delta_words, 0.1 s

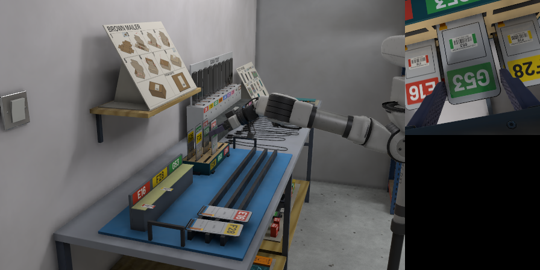R 48 478 1680, -82 50 29, -34 0 -94, 76. Camera 632, 0 28 96, 100 1 0

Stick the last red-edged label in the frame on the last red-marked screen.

R right 5 up 3 near 2 tipaway 0
